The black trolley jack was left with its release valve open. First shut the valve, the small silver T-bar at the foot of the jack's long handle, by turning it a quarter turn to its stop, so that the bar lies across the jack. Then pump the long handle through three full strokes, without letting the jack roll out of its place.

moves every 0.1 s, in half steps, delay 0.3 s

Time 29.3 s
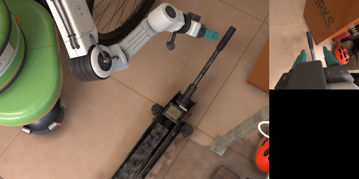C566 R549809438573568512556451433060e455736373

done
